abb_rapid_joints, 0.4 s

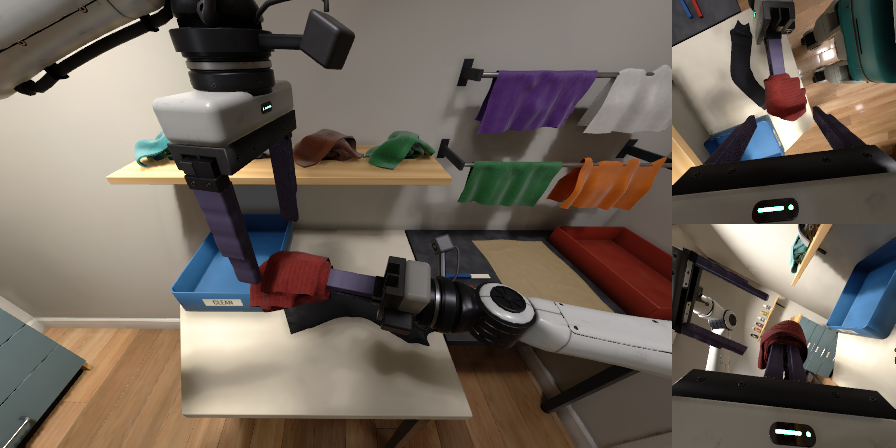R joints 60 56 -81 133 158 0 161, 370 51 316, 24 97 0, 30 -8 -95, 4. L joints 113 25 -75 99 -64 110 -22, 373 82 386, 0 0 -100, -97 23 0, 105. Torso joints 394. Base. Head 0 38. Camera 157 0 576, 79 0 -61, 0 -100 0
T_ROB_R: MoveAbsJ [60.0,55.6,-80.7,133.0,157.8,0.0,161.4], vmax, fine, tool0;
T_ROB_R: g_MoveTo 3.9;
T_ROB_L: MoveAbsJ [112.7,25.2,-74.7,99.3,-64.1,109.8,-21.6], vmax, fine, tool0;
T_ROB_L: g_MoveTo 105.4;
Set_torso [394.2];
Set_base [0.0,0.0,0.0];
Set_head [-0.1,37.8];

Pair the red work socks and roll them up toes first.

T_ROB_R: MoveAbsJ [60.3,55.6,-80.9,133.1,157.9,0.1,161.6], vmax, fine, tool0;
T_ROB_L: MoveAbsJ [113.4,25.9,-76.8,100.4,-63.7,107.7,-22.2], vmax, fine, tool0;
Set_torso [393.4];
